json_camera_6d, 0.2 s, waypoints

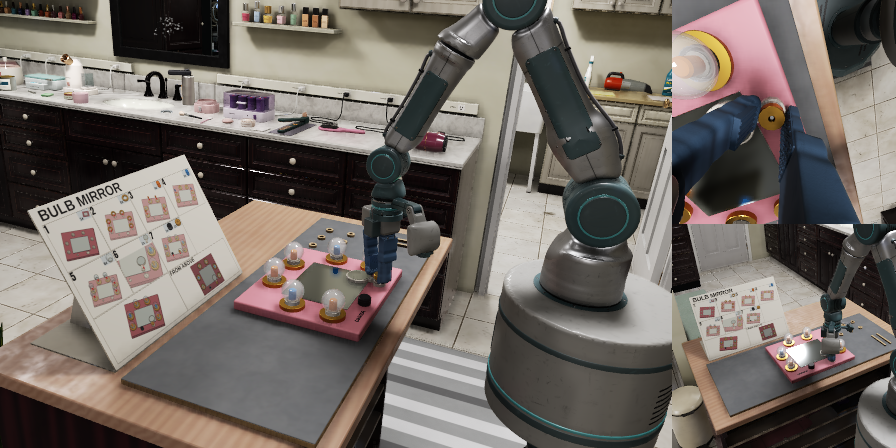R 101 113 1229, -2 95 31, 52 27 -81, 25. Base. Camera 609, 6 -93 -37
{"arm": {"position": [0.101, 0.113, 1.229], "rotation": [0.852, -0.142, 0.503, 0.522, 0.271, -0.808], "gripper": 0.025}, "base": [0.000, 0.000, 0.000]}

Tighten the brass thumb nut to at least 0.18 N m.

{"arm": {"position": [0.101, 0.114, 1.227], "rotation": [0.953, -0.052, 0.299, 0.300, 0.303, -0.905], "gripper": 0.015}, "base": [0.000, 0.000, 0.000]}
